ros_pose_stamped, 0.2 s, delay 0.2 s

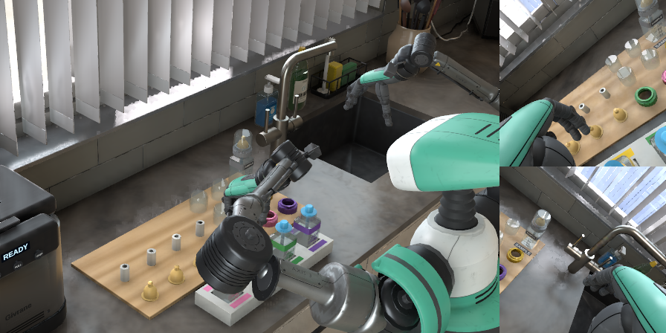R 462 -348 255, 1 0 -100, 100 0 1, 96, tips 15 -12 123, 21 106 124, 4 106 125, -13 107 122, -28 104 102. L 449 106 164, 0 0 -100, -100 -1 0, 41, tips 15 -19 124, 23 -75 126, 6 -75 125, -10 -40 66, -21 -39 60. Base. Camera -423 1208 1131, 53 -67 -51, -76 -65 7
right_pose: {position: {x: 0.4623, y: -0.3476, z: 0.2549}, orientation: {x: 0.707, y: 0.707, z: 0.001, w: 0.002}}
right_gripper: {position: 0.0960}
right_thumb: {thumb_x: 0.0150, thumb_y: -0.0120, thumb_z: 0.1231}
right_index: {index_x: 0.0211, index_y: 0.1056, index_z: 0.1242}
right_middle: {middle_x: 0.0040, middle_y: 0.1063, middle_z: 0.1253}
right_ring: {ring_x: -0.0125, ring_y: 0.1067, ring_z: 0.1216}
right_little: {little_x: -0.0281, little_y: 0.1044, little_z: 0.1022}
left_pose: {position: {x: 0.4488, y: 0.1058, z: 0.1643}, orientation: {x: -0.710, y: 0.704, z: 0.000, w: 0.001}}
left_gripper: {position: 0.0410}
left_thumb: {thumb_x: 0.0148, thumb_y: -0.0194, thumb_z: 0.1242}
left_index: {index_x: 0.0234, index_y: -0.0752, index_z: 0.1256}
left_middle: {middle_x: 0.0063, middle_y: -0.0755, middle_z: 0.1253}
left_ring: {ring_x: -0.0097, ring_y: -0.0399, ring_z: 0.0659}
left_little: {little_x: -0.0215, little_y: -0.0391, little_z: 0.0597}
base: {forward: 0.0000, left: 0.0000, turn_left: 0.000}

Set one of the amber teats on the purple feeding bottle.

right_pose: {position: {x: 0.4631, y: -0.3474, z: 0.2541}, orientation: {x: 0.707, y: 0.707, z: 0.001, w: 0.002}}
left_pose: {position: {x: 0.5256, y: 0.1252, z: 0.1063}, orientation: {x: -0.711, y: 0.704, z: -0.001, w: 0.001}}
left_gripper: {position: 0.0413}
left_thumb: {thumb_x: 0.0148, thumb_y: -0.0187, thumb_z: 0.1242}
left_index: {index_x: 0.0235, index_y: -0.0753, index_z: 0.1257}
left_middle: {middle_x: 0.0064, middle_y: -0.0752, middle_z: 0.1253}
left_ring: {ring_x: -0.0098, ring_y: -0.0399, ring_z: 0.0653}
left_little: {little_x: -0.0212, little_y: -0.0392, little_z: 0.0593}
base: {forward: -0.0002, left: -0.0001, turn_left: 0.000}
